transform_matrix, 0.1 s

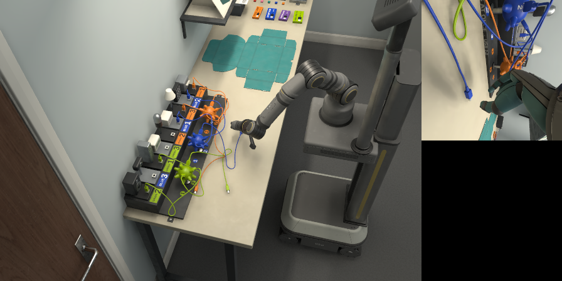R 466 133 58, -5 -70 -71, 100 -8 1, 13, tips 13 21 104, 13 58 105, 5 36 62. Base. Camera 157 1371 1491, 22 -60 -77, -96 -27 -7
matrix: 0.062 0.997 -0.049 0.466 0.709 -0.078 -0.701 0.133 -0.703 0.009 -0.711 0.058; gripper: 0.013; thumb: 0.013 0.021 0.104; index: 0.013 0.058 0.105; middle: 0.005 0.036 0.062
base: 0.000 0.000 0.000

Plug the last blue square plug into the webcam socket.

matrix: 0.055 0.997 -0.048 0.467 0.707 -0.073 -0.704 0.131 -0.705 0.005 -0.709 0.049; gripper: 0.014
